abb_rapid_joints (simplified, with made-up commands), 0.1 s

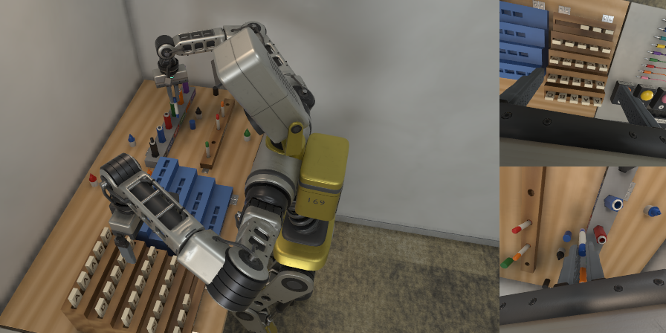R joints 111 50 -110 83 -76 89 -94, 501 -313 194, -1 0 -100, 83 56 -1, 11. L joints 12 126 15 113 134 -98 28, 290 342 361, 0 0 -100, 0 100 0, 110. Torso joints 432. Base. Camera -73 776 1159, 17 -65 -74, -97 -26 0
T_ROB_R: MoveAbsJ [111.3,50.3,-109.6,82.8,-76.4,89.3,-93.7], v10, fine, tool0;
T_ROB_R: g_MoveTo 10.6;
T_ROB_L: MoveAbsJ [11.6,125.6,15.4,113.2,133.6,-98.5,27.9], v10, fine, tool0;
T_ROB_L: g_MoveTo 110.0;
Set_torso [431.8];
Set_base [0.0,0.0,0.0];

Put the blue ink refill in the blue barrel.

T_ROB_R: MoveAbsJ [109.7,40.5,-107.4,74.9,-74.7,89.8,-91.7], v400, fine, tool0;
T_ROB_R: g_MoveTo 6.7;
T_ROB_L: MoveAbsJ [11.6,125.6,15.4,113.2,133.7,-98.5,27.9], v10, fine, tool0;
Set_base [-0.1,0.0,0.0];
